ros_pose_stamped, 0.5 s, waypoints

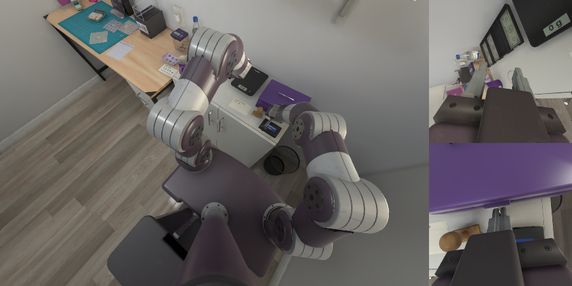R 541 44 39, 55 5 -84, 7 -100 -1, 2. L 538 358 206, 59 51 -63, -48 -41 -78, 50. Camera -14 36 743, 28 22 -93, 62 -78 0
right_pose: {position: {x: 0.5407, y: 0.0438, z: 0.0387}, orientation: {x: -0.958, y: -0.033, z: -0.286, w: 0.017}}
right_gripper: {position: 0.0021}
left_pose: {position: {x: 0.5380, y: 0.3580, z: 0.2059}, orientation: {x: -0.819, y: 0.377, z: -0.179, w: 0.394}}
left_gripper: {position: 0.0498}

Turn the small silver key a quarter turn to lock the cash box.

right_pose: {position: {x: 0.5412, y: 0.0448, z: 0.0384}, orientation: {x: -0.958, y: -0.020, z: -0.284, w: 0.046}}
right_gripper: {position: 0.0176}
left_pose: {position: {x: 0.5381, y: 0.3577, z: 0.2059}, orientation: {x: -0.819, y: 0.377, z: -0.179, w: 0.394}}
